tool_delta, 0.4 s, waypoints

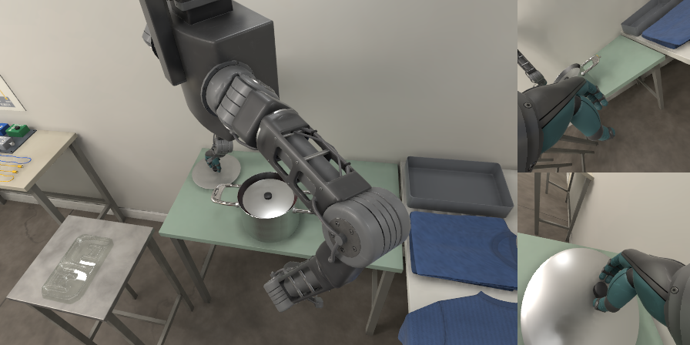R -339 1138 1181, 0 100 0, -67 0 75, 41, tips 15 19 124, 24 75 125, 7 75 125, -10 40 66. L 14 954 451, 0 100 -2, -23 -2 -97, 47, tips 15 -16 124, 24 -78 125, 7 -78 125, -10 -41 66. Base. Camera 1171, -8 71 70, 99 11 0

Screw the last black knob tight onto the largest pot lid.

R500501500501501390501t501500500r500500499 L500500500500500500499t500500500i500499500m500500500r500500499 B500500500
